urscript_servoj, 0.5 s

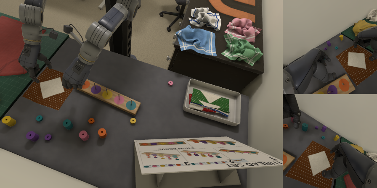R joints 6 31 -36 70 2 -62 37, 591 -59 91, -1 11 -99, 100 -6 -1, 47, tips 15 5 124, 15 89 125, 7 44 74, -10 40 66, -21 39 59. L joints -11 30 13 73 16 -69 -8, 598 102 133, -6 -29 -95, -99 17 1, 28, tips 15 -17 125, 15 -77 126, 6 -43 74, -10 -40 66, -21 -39 60. Torso joints 717. Base. Camera 890 443 740, -49 -9 -87, -33 94 9
servoj([0.1038, 0.5335, -0.6351, 1.2265, 0.0395, -1.0769, 0.6454]) # right
rq_move(131) # right
set_thumb([0.015, 0.005, 0.124]) # right
set_index([0.015, 0.089, 0.125]) # right
set_middle([0.007, 0.044, 0.074]) # right
set_ring([-0.010, 0.040, 0.066]) # right
set_little([-0.021, 0.039, 0.059]) # right
servoj([-0.1844, 0.5224, 0.2306, 1.2708, 0.2757, -1.2029, -0.1392]) # left
rq_move(181) # left
set_thumb([0.015, -0.017, 0.125]) # left
set_index([0.015, -0.077, 0.126]) # left
set_middle([0.006, -0.043, 0.074]) # left
set_ring([-0.010, -0.040, 0.066]) # left
set_little([-0.021, -0.039, 0.060]) # left
set_torso([0.717])
set_base([0.000, 0.000, 0.0000])

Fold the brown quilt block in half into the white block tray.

servoj([0.1411, 0.5296, -0.6547, 1.0912, -0.0096, -0.9531, 0.5532]) # right
set_middle([0.007, 0.044, 0.073]) # right
servoj([-0.2914, 0.4609, 0.2321, 1.3028, 0.1760, -1.0783, 0.1222]) # left
